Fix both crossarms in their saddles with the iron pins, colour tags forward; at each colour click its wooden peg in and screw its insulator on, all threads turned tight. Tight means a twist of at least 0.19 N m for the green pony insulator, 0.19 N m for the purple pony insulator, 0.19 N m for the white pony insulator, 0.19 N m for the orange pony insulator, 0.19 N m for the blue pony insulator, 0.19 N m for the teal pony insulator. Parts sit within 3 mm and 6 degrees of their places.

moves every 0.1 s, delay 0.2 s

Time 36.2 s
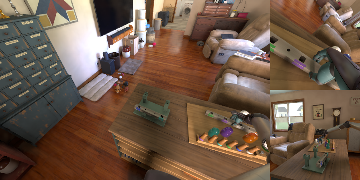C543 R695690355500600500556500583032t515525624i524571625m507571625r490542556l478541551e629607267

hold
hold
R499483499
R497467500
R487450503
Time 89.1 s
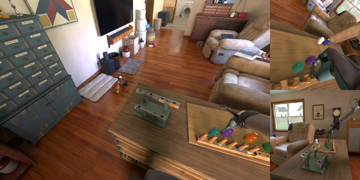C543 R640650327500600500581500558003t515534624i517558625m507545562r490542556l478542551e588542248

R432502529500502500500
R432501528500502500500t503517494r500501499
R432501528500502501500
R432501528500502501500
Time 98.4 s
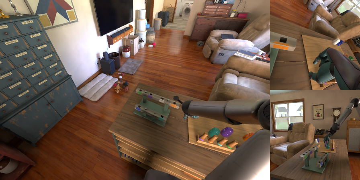C543 R596663350499600500584500554015t516525625i515568625m506543574r490541566l479539560e579545274

R565498469e516499478
R565498469500498500500
R566499469500498500500
R566499469
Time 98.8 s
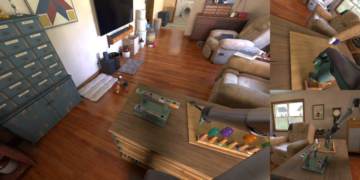C543 R618663340500600500583500556015t516525625i515568625m506543574r490541566l479539560e584544266

R565499469501498500500
R565498469e529511473
R565499469501498500500e535516467
R565498469500498499500e539521460
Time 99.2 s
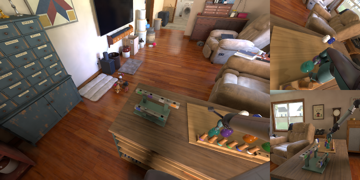C543 R639663330499600500582501558015t516525625i515568625m506543574r490541566l479539560e590545260

R565498469500498499500e541526456
R565498469500498499500e541531453
R565498469e539536453
R565499469500498500500
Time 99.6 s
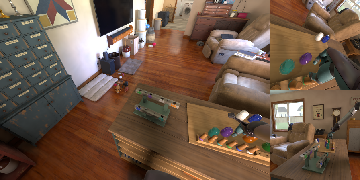C543 R660663320500600500581500559015t516525625i515568625m506543574r490541566l479539560e602552247

R565499469
R565499469500498500500
R564500469501498499500
R564501469501498499500e526550475
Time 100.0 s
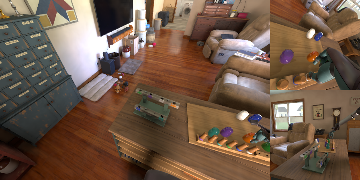C543 R682662310499600500580501561015t516525625i515568625m506543574r490541566l479539560e615565232

R564503469500498499500e524553482
R563507470500498499500
R562513470500498500500
R553520474
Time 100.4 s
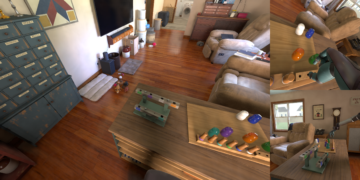C543 R704663300500600500578500562015t516525625i515568625m506543574r490541566l479539560e623581224

R541526479
R525525486500499499500
R512516493
hold
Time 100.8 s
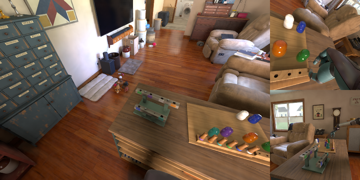C543 R722669291499600500577501564015t516525625i515568625m506543574r490541566l479539560e630598225

hold
hold
hold
hold
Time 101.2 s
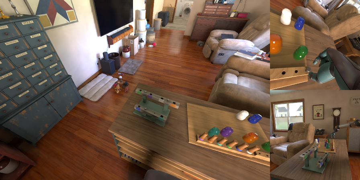C543 R725673290500600500577500564015t516525625i515568625m506543574r490541566l479539560e631603226

R498498500
hold
R498498500
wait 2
R497508501
R497516501t500502500i500499500
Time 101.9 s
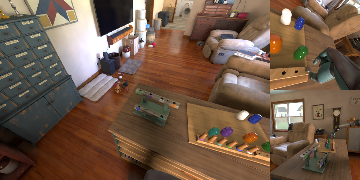C543 R725673290500600500577500564015t516525625i515568625m506543574r490541566l479539560e631602226

R497521501t500507499i501494499m500500499r500500499l500500499
R498519500t500502500i500499500m501500500r500499500l500500501
R498512500t500507498i500494498m500500499r500500499l500500499
Rt499499500i499501500m500500501r500500501l500500501
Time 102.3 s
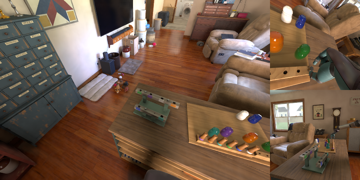C543 R725678290500600500577500564010t516529624i516565625m506543574r490541566l479539559e631604226

hold
Rt500502501i500499501
Rt500504500
Rt500505500i500496500
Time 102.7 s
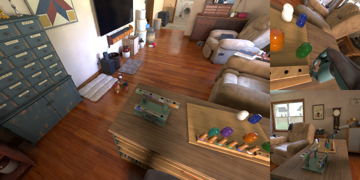C543 R724680290500600500577500564009t515530624i515565625m506543574r490540566l479539560e632606226

Rt500505500i500496500r500500499
Rt500499500i500495500
Rt500504499i500496499m500500499l500500499
Rt501510496i502491496m500500497r500500498l501500498
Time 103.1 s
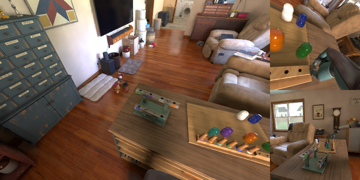C543 R724680290500600500577500564004t515534625i515562626m506543574r490540566l479539560e632606226

Rt502518493i503486494r500500497l501500497
Rt502518494m500500497
Ri502485495m500500497r500500497l501500497
Rt501515495m500500497r500500497
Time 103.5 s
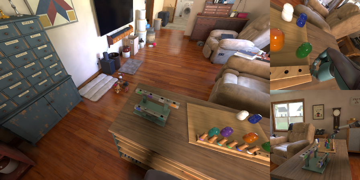C543 R724680290500600500577500564002t515535624i516560625m506543572r490540564l479539558e632606226

Rm500500497l501500498
Rt502515495m500500497r500500497l500500498
hold
Rm500500497r500500497l500500498
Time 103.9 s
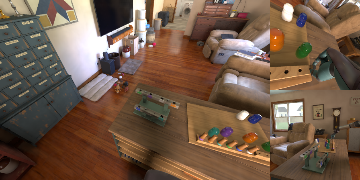C543 R724680290500600500577500564002t515535624i516560625m506544568r491540561l480539555e632606226

R499490499
R499476499m500500497r499501498l500501498
R498457500e495480496
R496443501e494473497
R487438505m500501499r500501499l500501499e490464494
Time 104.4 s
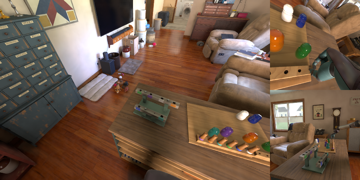C543 R724678290500600500577500564002t515535624i516560625m506544565r490540558l479539552e631604226

R473443510500501500500e485455491
R457454517500502500500e480449488
R445467522r500502499l500501500e477447490
R438478525500502500500e475448494
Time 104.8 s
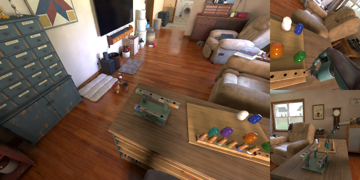C543 R721660292500600500577500564002t515535624i516560625m506544563r490541556l478541551e628593224

R435487526500502500500e473450501
R434492526500502500500e473453507
R434496526500502501500
R434498526500502501500
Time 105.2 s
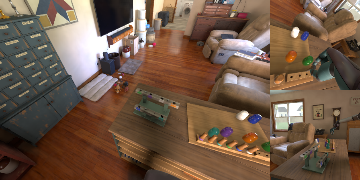C543 R703651300501600500578499562002t515535624i516560625m506545563r490543556l478542551e620576222

R434500527500502501500
R433500527500502500500e468461528
R433500527500502500500e466464530
R433500527500502500500e465467532
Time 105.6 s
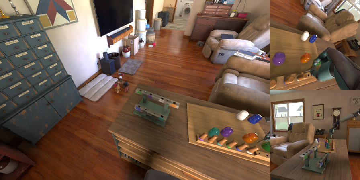C543 R682650309500600500580500560002t515535624i516560625m506545563r490543556l478542551e611561228

R434500527e464470533
R434500527500502500500e464473533
R434500526500502500500
R434500526500502501500
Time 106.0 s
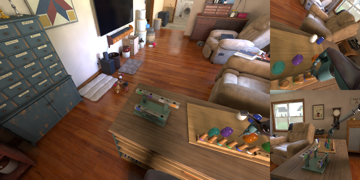C543 R661650318500600500581500559002t515535624i516560625m506545563r490543556l478542551e600549238

R434500526500502501500
R435501527500502501500
R435501527500502500500e476492522
R435501527500502500500e480495520
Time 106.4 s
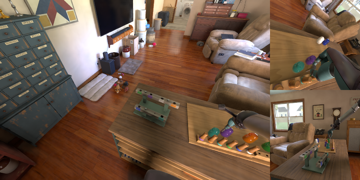C543 R639651328500600500582500557002t515535624i516560625m506545563r490543556l478542551e588542249

R435500526500503500500e484497519
R434500526e487499520
R434500527500502500500e489501522
R435501526500502500500e491503525
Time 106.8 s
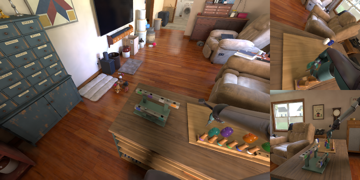C543 R618651337500600500584500555002t515535624i516560625m506545563r490543556l478542551e581540256

R435501526e492505527
R435501526500502500500e493507529
R435500527e492509532
R434500527500502501500e491511535
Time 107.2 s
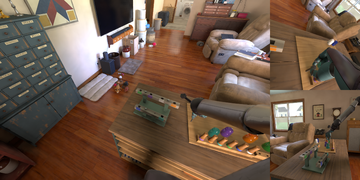C543 R597651346500600500585500553002t515535624i516560625m506545563r490543556l478542551e578540264

R435501526500502501500e490513537
R435503526e488515540
R435504526501502500500e485518542
R435506526501502500500e482521544
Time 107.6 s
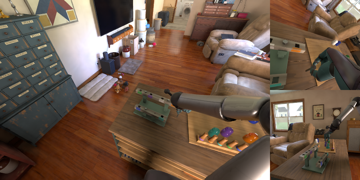C543 R576652356500600500586500551002t515535624i516560625m506545563r490543556l478542551e575543275

R436508526501502500500e479524545
R443513523500502500500e478525542
R454517518e480524537
R469517511
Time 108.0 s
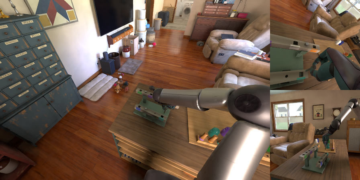C543 R554654365500600500587500549002t515535624i516560625m506545563r490543556l478542551e570550288

R484511505
hold
hold
hold
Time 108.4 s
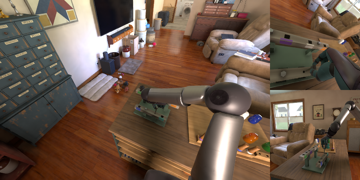C543 R542659370500600500588500548002t515535624i516560625m506545563r490543556l478542551e565556298

hold
hold
hold
R502499498
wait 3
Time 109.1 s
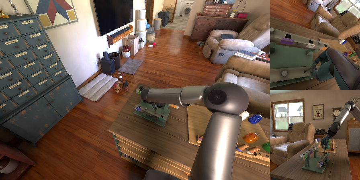C543 R542660370500600500588500548002t515535624i516560625m506545563r490543556l478542551e565557299

hold
R500504499500498500500t503515495
R499510498500496500500
R499513498
R499513498
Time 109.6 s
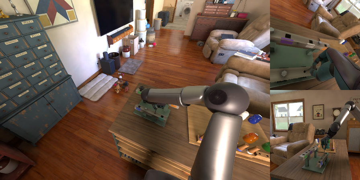C543 R542660370500600500587500549002t516535624i516560625m506545563r490543556l478542551e565557299

R500508499501499500500
R500504499
hold
hold
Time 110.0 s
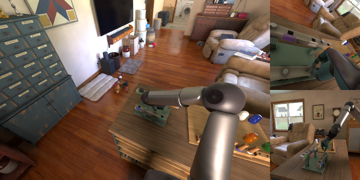C543 R542664370500600500586500551002t516535624i516560625m506545563r490543556l478542551e565558300

R500508498t502518493i503482493
R500515498t503524490i504476489
R500521498t503525489i504475488
R501523498t503525489i504474488
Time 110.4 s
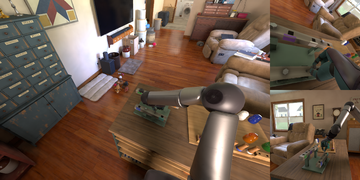C543 R541665371500600501586499551002t516536624i516560625m506545563r490543556l478542551e564558300

R501518498
R501512498t506525490
hold
hold
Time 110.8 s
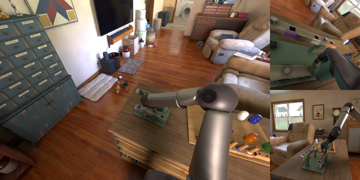C543 R541670371500600501586499551001t514536623i516559625m506545563r490543556l478542551e564561303

hold
R501502498t503520493i503481493
R501501498t501507498i501493498e503503502
R501500498t500499500i500501500
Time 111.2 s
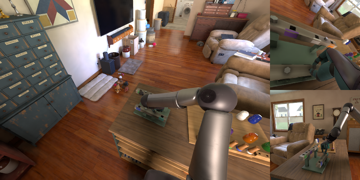C543 R541671371500600501586499551002t516535624i516559625m506545563r490543556l478542551e564561304

R501498498t500497500i500503500
R501491498t500496500i500504500
R501483498
R503479499t500496500i500501500m500500501r500499501l500500501
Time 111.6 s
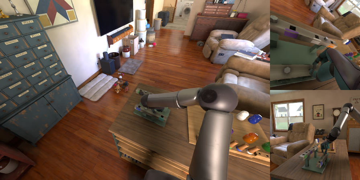C543 R541671370500600501586500551006t516532624i516562625m506545563r490543556l478542551e564561303

R507480501i500501500m500500504r500498504l501498503
R512487504m500499504l501497504
R515493505t499499500i499501500m500499507r500498506l500499503
R512501504m500500505r500500504l500500502
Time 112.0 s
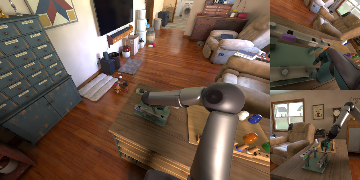C543 R543665371500600501586499551011t516528624i516564625m506544565r490542558l478540553e565558301

R508507502i499501500m500501504r500500503l500500502
R504514500m500500502r500500502
R502519499m500500502r500500502l500500502e501512510
R501522499m500500502r500500502e501514512
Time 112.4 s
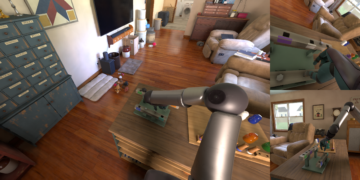C543 R546665372500600501586500551012t515528624i515566625m507544571r490541563l478539556e566558300

R501524499m500500502r500500502l501500502e500515513
R501524499t501499501e499514513
R500520499
R501514498t502500501l500500501
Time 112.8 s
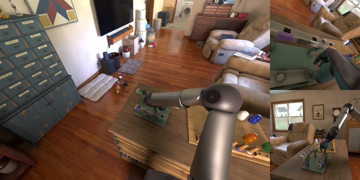C543 R546671373500600501586500551012t514528624i515566625m507544573r490541565l479539558e567561303

Rt503500501
Rt504500501
hold
Rt504500501
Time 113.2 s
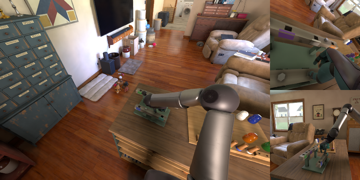C543 R546673373499600501586500552012t513528624i515566625m507543573r490541566l479539559e567563305

Rt505500501
R501507498
R501497498t505499501
R501493499t505499501
R501492499
Rt500500499
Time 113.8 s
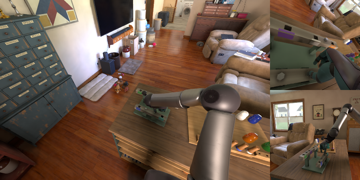C543 R546672372499600500586501551012t516528625i515566625m507543573r490541566l479539559e567563304

Rt497501499
hold
hold
Rt499500500
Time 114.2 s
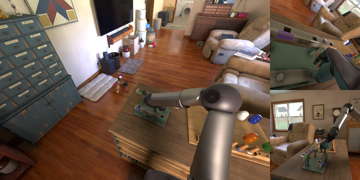C543 R546671372500600501586500551012t517528624i515566625m507543573r490541566l479539559e566561303

Rt499496501i500506502m499500505
Rt499484503i502519503m499504522
Rt500470501i505530501m497525543
Rt500466498i508531497m498548545
Rt501475496i506521496m500553528
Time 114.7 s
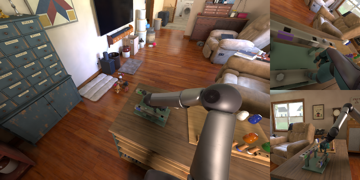C543 R546671372500600501586500551028t514519626i516579628m506544588r490541566l479539559e566561303

Ri504511497m503540509
Ri502504499m502521500
hold
hold
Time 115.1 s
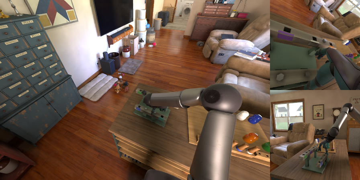C543 R546671372500600501586500551096t515489623i523605624m506601626r490541566l479539559e566561303

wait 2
R509488495500497500500
R520477489500494500500t500510501i500492501m500493500
R537471481500490500500t500517501i500485501m500487500e522472461
R549473473500487500500t499516501i500486501m500487500e526469451
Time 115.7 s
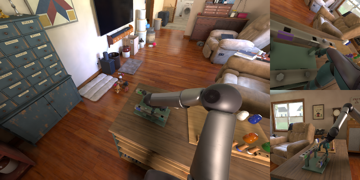C543 R547670372500600501586500552096t515488623i524606624m506606625r490541566l479539559e567561302

R558478469500484500500t499514500i500488500m500488500e527469445
R562482467500483500500t500514500i500488500m500488500e523471443
R562485466500482500500t500513500i500489500m500488500e519474443
R563488466500482500500t500505500i500488500m500488500e515478445
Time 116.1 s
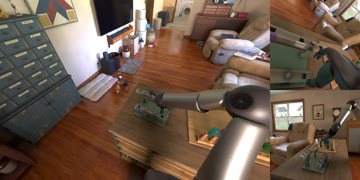C543 R561661365500600501578499563070t515506624i524590626m506592625r490541566l479539559e574551287

R564490465500482500500t500503500i500495500m501495500e511482448
R564491465500482500500t500502500i500495500m501495500e509486452
R564491466500482500500i500498500m500497500e510490455
R563491466500482500500t500502500i500497500m500498500e517496456
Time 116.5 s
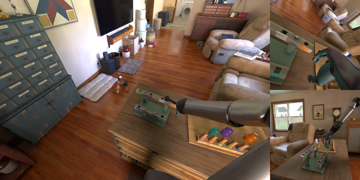C543 R581657354500600501563500577046t515516624i524576626m506578625r490541566l479539559e579543269

R561492468500483500500t501511498i499493499m500494499r500500498l500500498e531505453
R559492469500483499500t500504500i500498500m500498500r499500500l501500500e544515447
R560492469500483499500t500499500i500502500m500500501r500500501l500500501e556527438
R562491468500482499500m500502501e564542428
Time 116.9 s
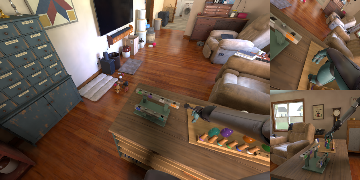C543 R602654343500600500546500589038t515521624i523572625m506575625r490541566l479539559e584541254

R564491467501482500500
R564490465501481500500
R565490465501481500500
R564490465501481500500
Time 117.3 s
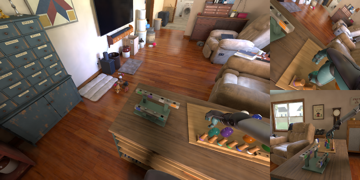C543 R621652333500600500529500596039t515520624i523574625m506574626r490541566l478539560e604552233

R564492465500481500500e530567458
R563494465500481499500e524561472
R563495466500482499500e520554484
R562497467500482499500e518547495
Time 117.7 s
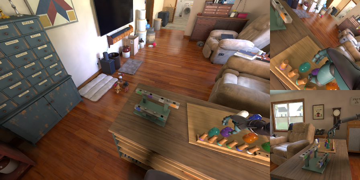C543 R642649322499600501508499600040t515520624i523574625m506574626r490541566l478539560e618576212

R556500470500484500500
R546505475500486500500
R530506483499490500500
hold
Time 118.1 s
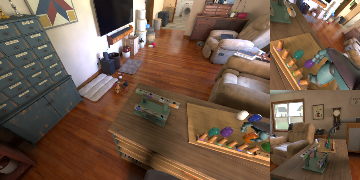C543 R663648311500600501488499599040t515520624i523574625m506574626r490541566l478539560e624592209

hold
hold
hold
hold
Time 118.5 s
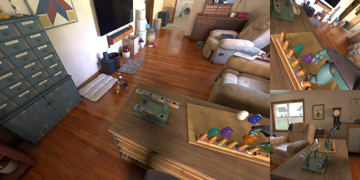C543 R670650307499600500479500598040t515520624i523574625m506574626r490541566l478539560e626597211

hold
R498499500
R498499501
hold
R498499500
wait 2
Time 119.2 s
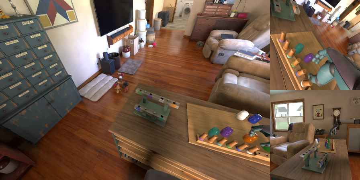C543 R670650307500600500479500598040t515520624i523574625m506574626r490541566l478539560e626597211

R498500500
R499505500e500508499
R499514500e500516499
R499524500e500524499
R498529500e500527499
R498529500e500527499
